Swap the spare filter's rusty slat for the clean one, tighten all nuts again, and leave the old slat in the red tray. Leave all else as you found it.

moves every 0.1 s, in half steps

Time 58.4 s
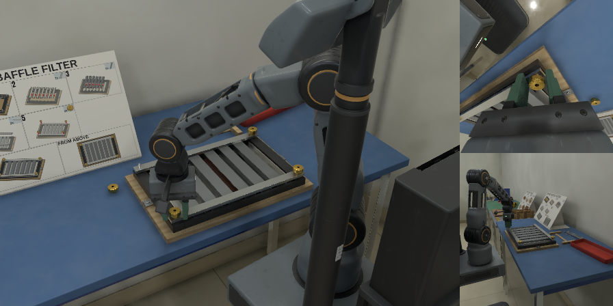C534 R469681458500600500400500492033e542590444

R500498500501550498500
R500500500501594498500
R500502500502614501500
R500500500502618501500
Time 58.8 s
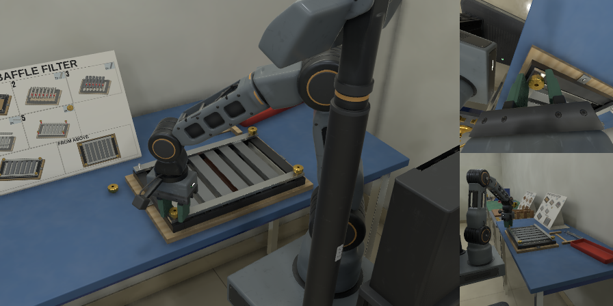C534 R469681458500600500413500549033e542590444

R500498500500618500500
R500500500500616500500
R500500500502616501500
R500500500502618501500
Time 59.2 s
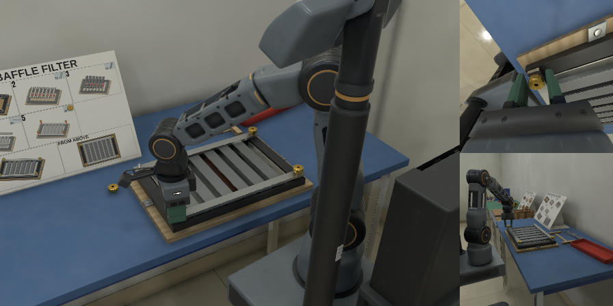C534 R469681458500600500472500596033e542590444

R500500500500618500500
R500500500500618500500
R500500500500618500500
R500500500500616500500
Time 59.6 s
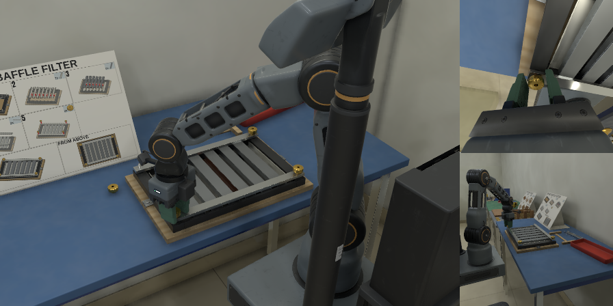C534 R469681457500600500566500575033e542590444

R500500500502616501500
R500500500502618499500
R500500500500618500500
R499500502500618500500
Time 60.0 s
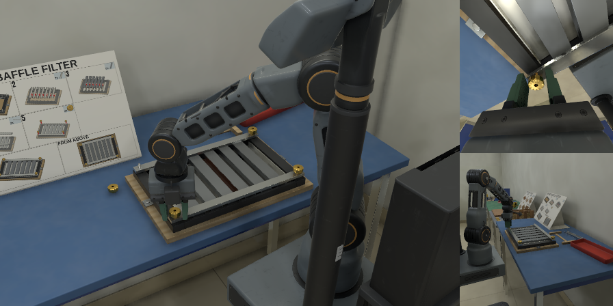C534 R469681457500600500600500507033e542590444

R500500500502616501500
R500500500502616501500
R500500500500618500500
R500500500500610500467
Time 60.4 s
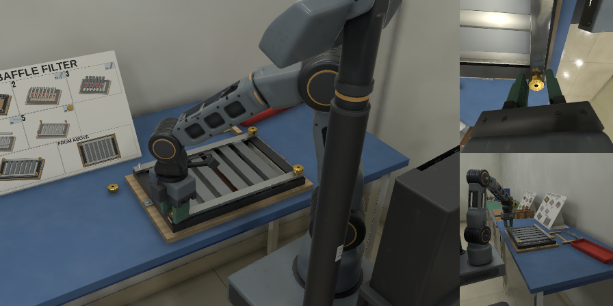C534 R469681458500600500569500427033e542590444

R500500500500568500500
R502500501500524500500
hold
hold
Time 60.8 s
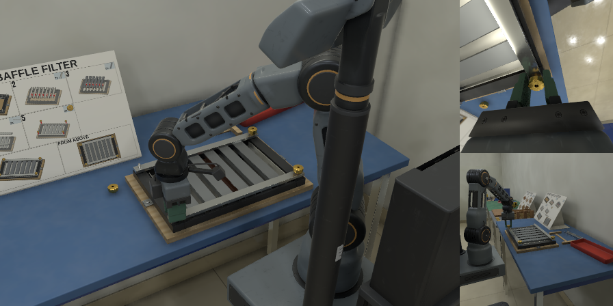C534 R469681458500600500533500406025e542590444

hold
R500500500500492500500
R500498500500452500500
R500498500500410500500
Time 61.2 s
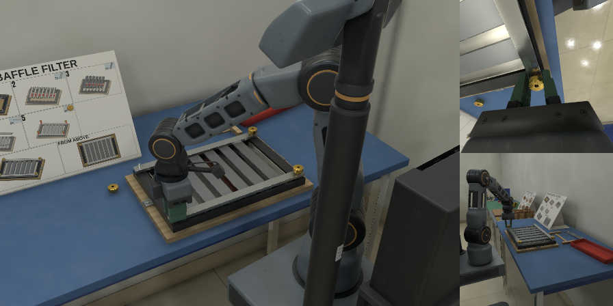C534 R469681458500600500547500412024e542590444

R500498500500392500500
R500498500500390500500
R500498500498390499500
R500498500498388499500
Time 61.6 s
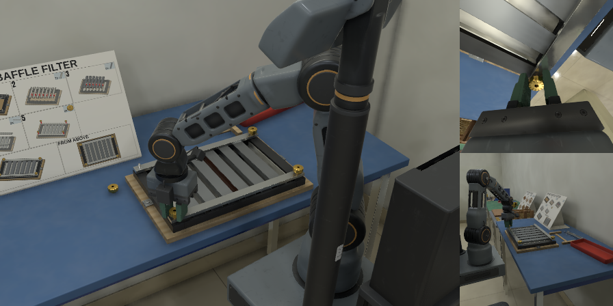C534 R469681458500600500597500475024e542590444

R501498498498388499500
R501498498498388499500
R502498499498388499500
R502498499498388499500
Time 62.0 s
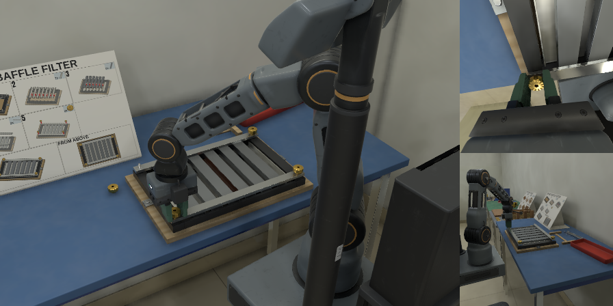C534 R469681458500600500583500556024e542590444

R502498499498390499500
R502498499498390499500
R502498501498388499500
R502498501498388499500
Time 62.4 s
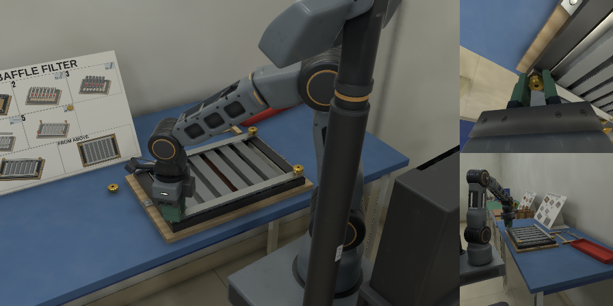C534 R468681458500600501513499599024e542590444

R502498501498388499500
R504498501498388499500
R504498501498388499500
R504498501498388499500
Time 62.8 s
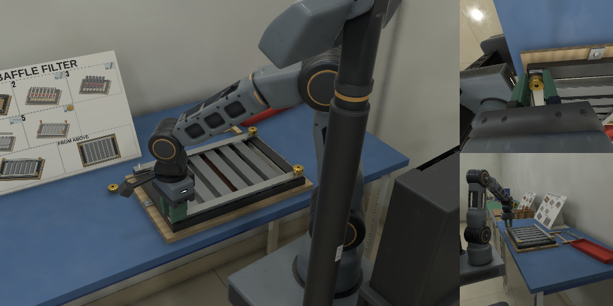C534 R468681457499600500434499575024e542590444

R502498501499390498500
R501498502501390498500
R501498502500388500500
R501498502498388499500
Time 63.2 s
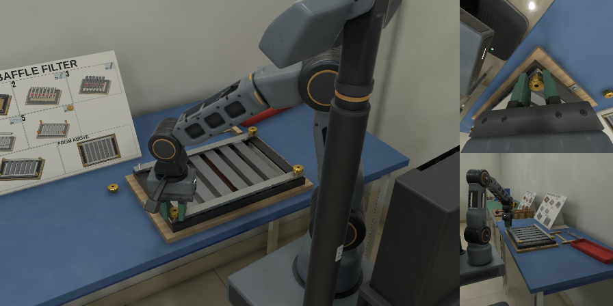C534 R469681457500600500400500501024e542590444

R501498502498388499500
R501498502500388500500
R501500502500388500500
R499500502500396500500
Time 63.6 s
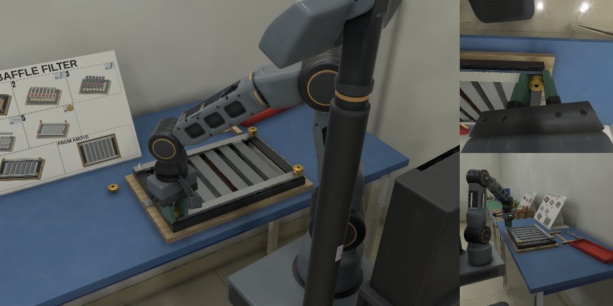C534 R469681457500600500433500426024e542590444

R499500502500436500500
R499500502500478500500
hold
hold
R499500502500500500510
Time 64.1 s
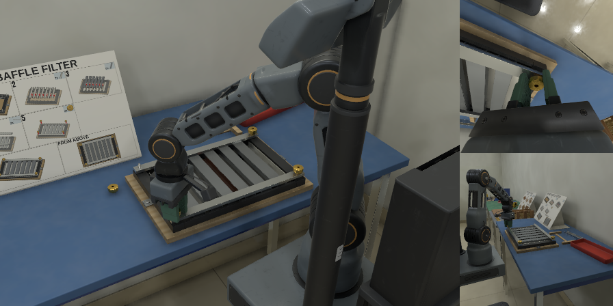C534 R469681457500600500457501410024e542590444

R499500502500500500508
hold
hold
hold
hold
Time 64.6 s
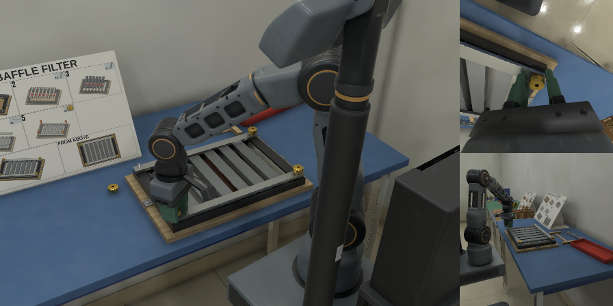C534 R469681458500600500457501410032e542590444

R500500500500526500500
R500500500500570500500
R500500500500602500500
R500500500502612501500
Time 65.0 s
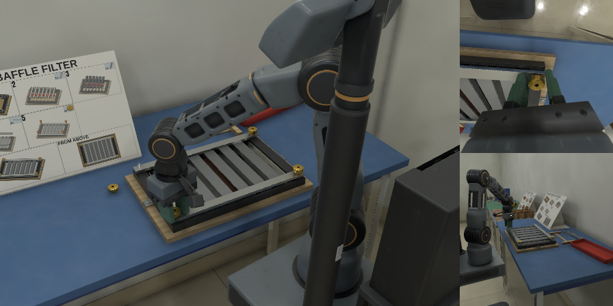C534 R469681458500600500422500438032e542590444

R500498500502612501500
R500498500500610500500
R500500500500610500500
R500500500502612501500
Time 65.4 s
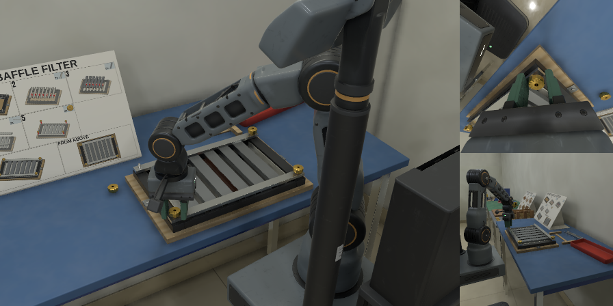C534 R469681458500600500401500517032e542590444

R500500500502612501500
R500500500500612500500
R500500500500612500500
R500500500500612500500
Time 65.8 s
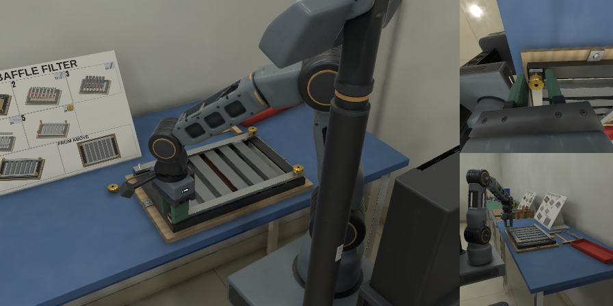C534 R469681458500600500448500585032e542590444

R500500500500610500500
R502500501501610498500
R500500500501612498500
R500500500502612501500
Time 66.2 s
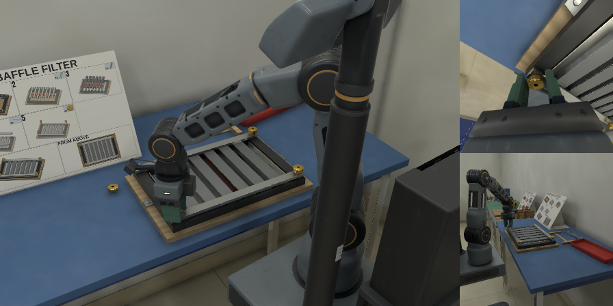C534 R469681458500600500529500596032e542590444

R500500500502612501500
R500500500500612500500
R500500500500610500500
R500500500502610501500
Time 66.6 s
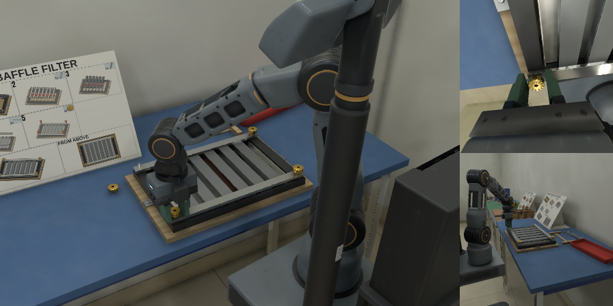C534 R469681458500600500591500542032e542590444

R500500500502612501500
R500500500500612500500
R500500500500612500500
R500498500502612501500
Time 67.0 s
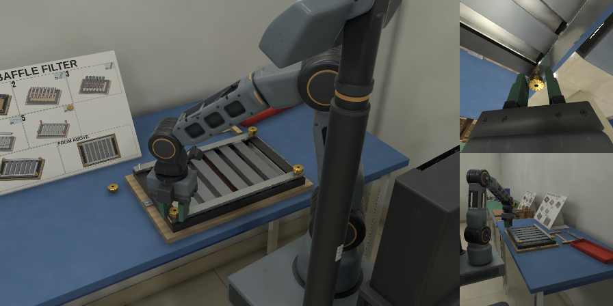C534 R469681458500600500591500459032e542590444

R500498500502610501500
R502500501500610500500
R500500500500586500468
R500500500500542500500
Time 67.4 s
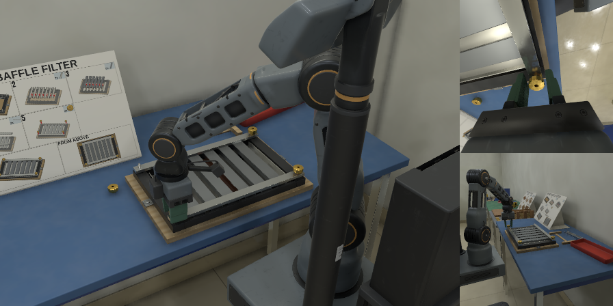C534 R469681458500600500538500407032e542590444

hold
hold
hold
hold
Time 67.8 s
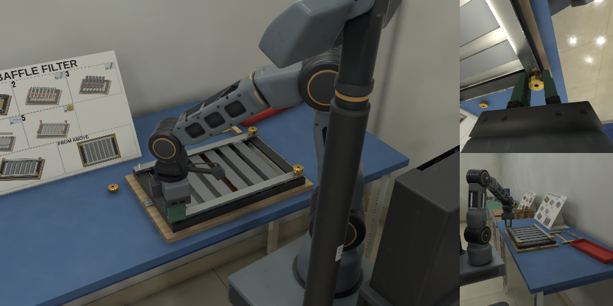C534 R469681458500600500533500406024e542590444

R500500500500474500500
R500500500500430500500
R500500500500400500500
R500500500500390500500
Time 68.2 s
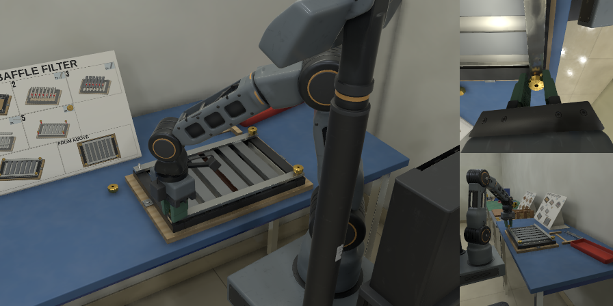C534 R469681458500600500571500430024e542590444

R500500500498388499500
R500500500498388499500
R500500500498390499500
R500500500498388499500
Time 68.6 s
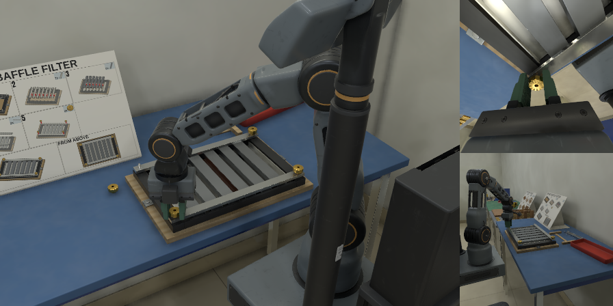C534 R469681458500600500600500506024e542590444

R502500501498388499500
R502500501500388500500
R502500501500388500500
R502500501498388499500
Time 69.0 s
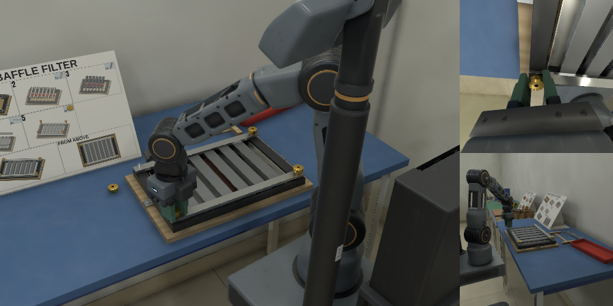C534 R469681458500600500561500579024e542590444

R502500501498390499500
R502500501498390499500
R502500501498388499500
R502500501498388499500
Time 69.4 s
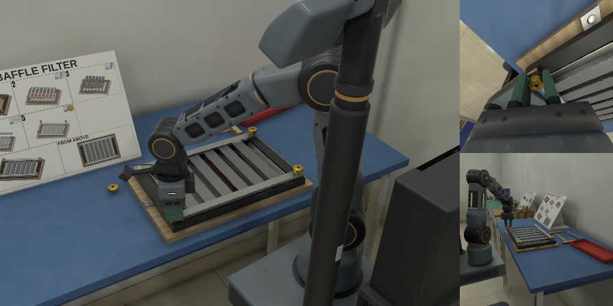C534 R469681457500600500482500598024e542590444

R502500501500388500500
R502500501500388500500
R502500501498388499500
R502500501498388499500
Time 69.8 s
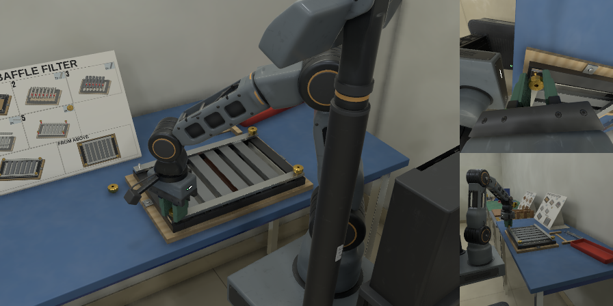C534 R469681457500600500414500551024e542590444

R502500501500388500500
R502500501500390500500
R501500502500390500500
R501500502500388500500
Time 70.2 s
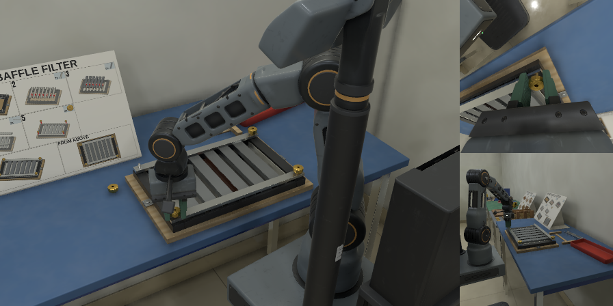C534 R469681457500600500405500470024e542590444

R501500502498388499500
R501500502498388499500
R500500500500414500500
R500500500500458500500
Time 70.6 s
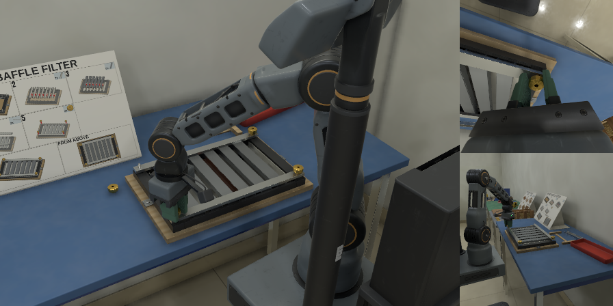C534 R469681457500600500453500412024e542590444

hold
hold
R500500500500500500510
R500500500500500500508
hold
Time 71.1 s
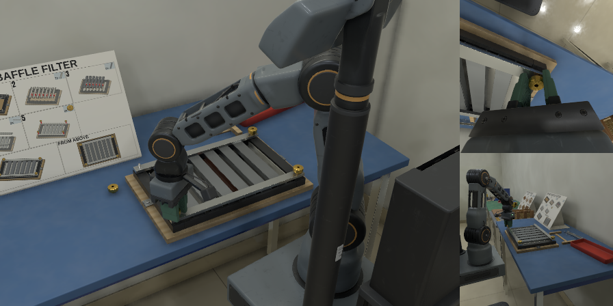C534 R469681457500600500457500410027e542590444

hold
hold
hold
R499500502500508500500
R499500502500548500500
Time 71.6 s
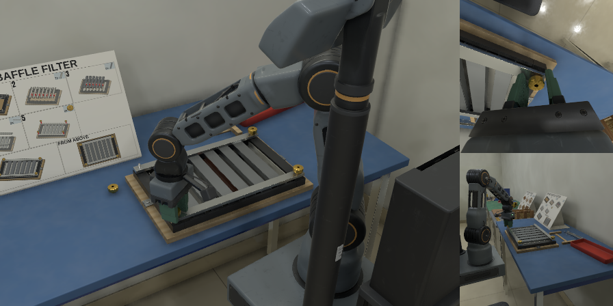C534 R469681458500600500455500411032e542590444

R500500500500590500500
R500500500502608501500
R502500501502610501500
R500498500500610500500
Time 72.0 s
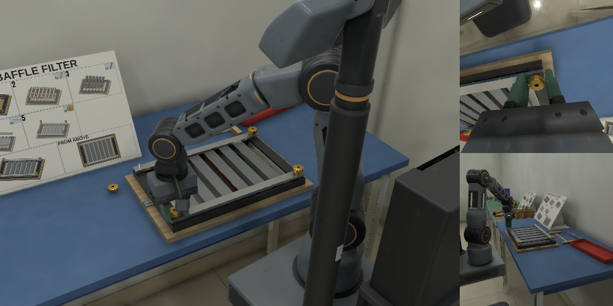C534 R469681458500600500406500465032e542590444

R500498500500612500500
R500500500501612498500
R500500500502612499500
R500500500502612501500
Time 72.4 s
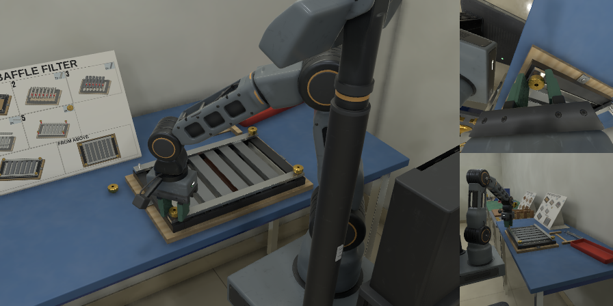C534 R469681458500600500412500547032e542590444

R500500500502612501500
R500500500500610500500
R500500500500610500500
R502500501500612500500
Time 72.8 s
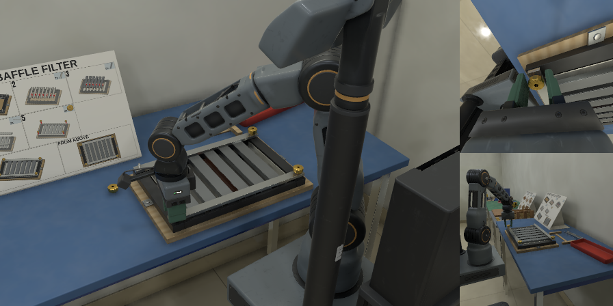C534 R469681458500600500476500597032e542590444

R500500500502612501500
R500500500502612501500
R500500500500612500500
R500500500500612500500
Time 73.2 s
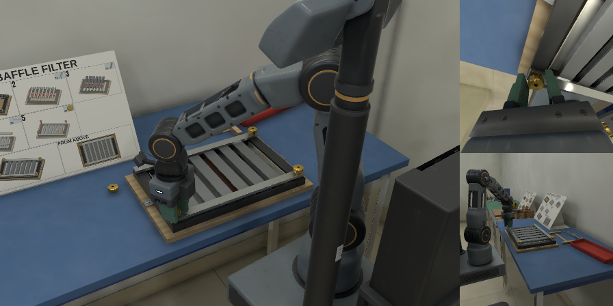C534 R469681458500600500558500582032e542590444

R500500500500610500500
R500500500500610500500
R500500500502612501500
R500500500502612501500
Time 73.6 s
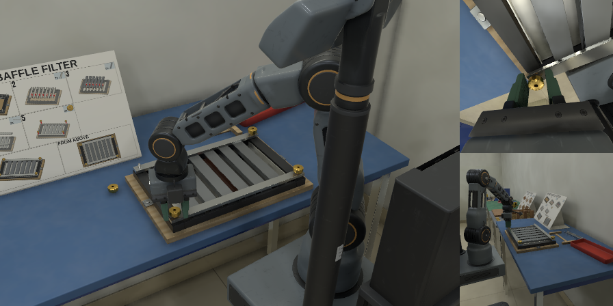C534 R469681458500600500598500522032e542590444

R500500500500610500500
R500500500500612500500
R500500500500612500500
R500500500502612501500
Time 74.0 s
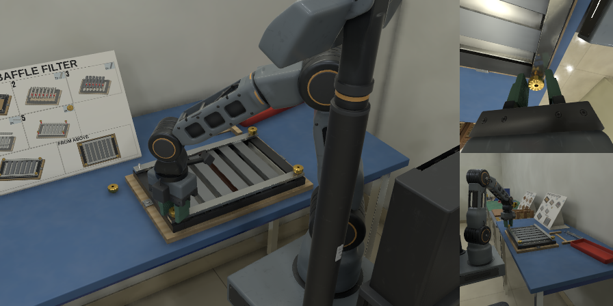C534 R469681457500600500574500433032e542590444

R500498500502604499468
R500498500500564500500
R500500500500522500500
hold
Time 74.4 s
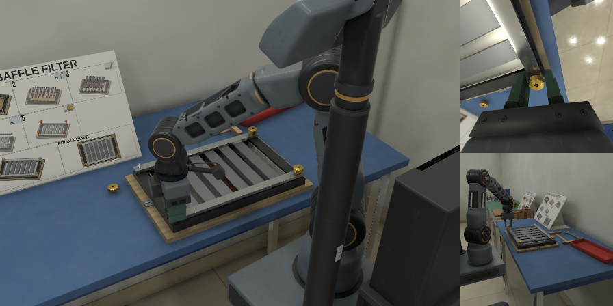C534 R469681458500600500533500406030e542590444

hold
hold
R500500500500492500500
R500500500500452500500
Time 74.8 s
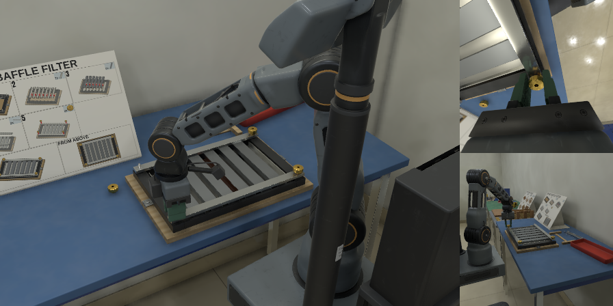C534 R469681458500600500535500406024e542590444

R500500500498412499500
R500500500498392499500
R500500500498388499500
R500500500498388499500
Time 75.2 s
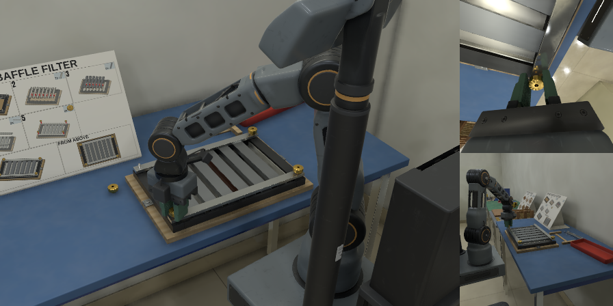C534 R469681458500600501590500455024e542590444

R500500500498390499500
R500500500498390499500
R500500500498388499500
R502500501498388499500
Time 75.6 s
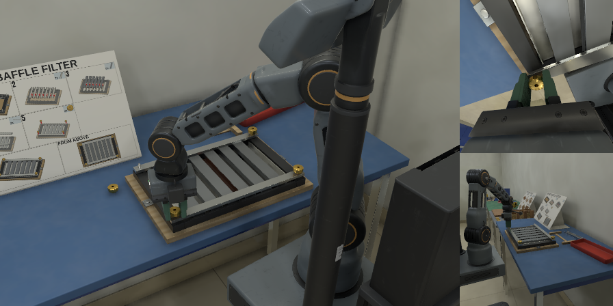C534 R469680458500600500596500527024e542590444

R502500501500388500500
R502500501500388500500
R502500501498388499500
R502500501498388499500
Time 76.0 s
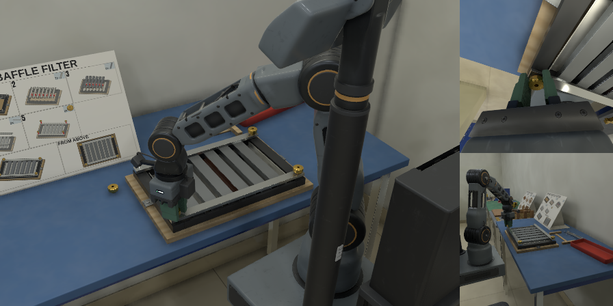C534 R469680458500600500533500594024e542590444

R502500501498390499500
R502500501500390500500
R502500501500388500500
R502500501498388499500
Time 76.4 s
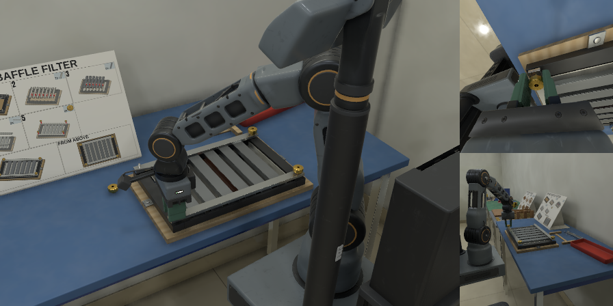C534 R469680457500600500452500588024e542590444

R502500501498388499500
R502500501500388500500
R502500501500388500500
R502500501500388500500
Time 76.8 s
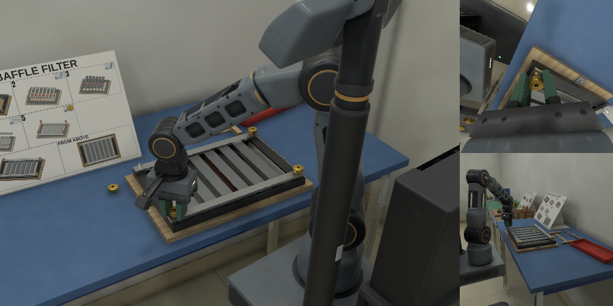C534 R469680457500600500402500522024e542590444

R502500501500388500500
R502500501500388500500
R502500501498388499500
R502500501498390499500
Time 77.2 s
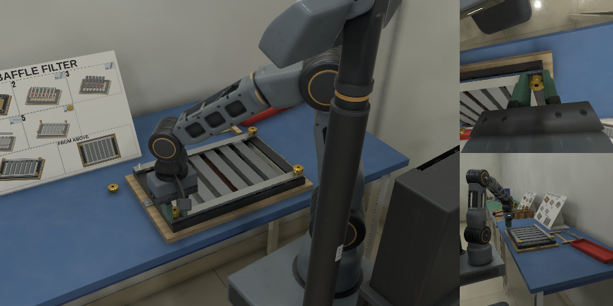C534 R469680457500600500419500441024e542590444

R502500501500398500500
R500500500500436500500
R500500500500476500500
hold
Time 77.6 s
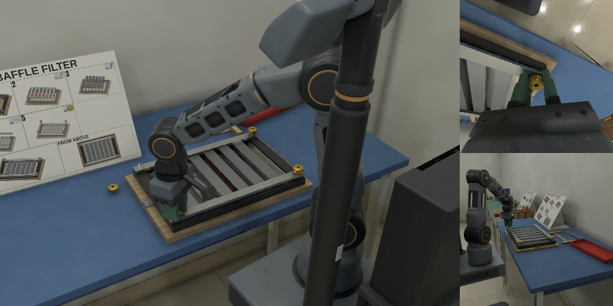C534 R469680457500600500456500410024e542590444

hold
R500500500500500500510
R500500500500500500509
hold
hold
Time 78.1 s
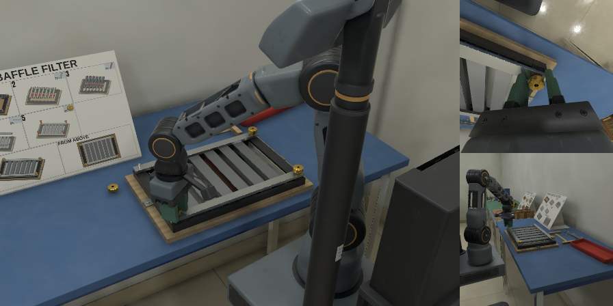C534 R469680457500600500457500410034e542590444

hold
hold
R500500500500508500500
R500500500500548500500
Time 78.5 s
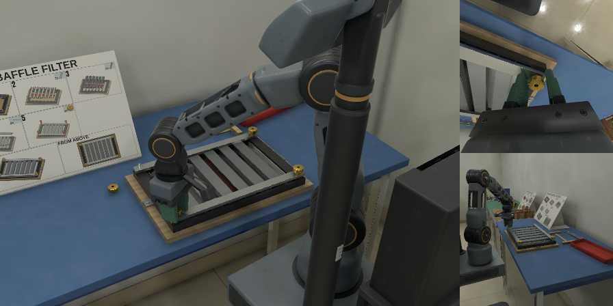C534 R469680457500600500450500413033e542590444

R499500502500588500500
R501500502500608500500
R500500500502612501500
R500500500502612499500
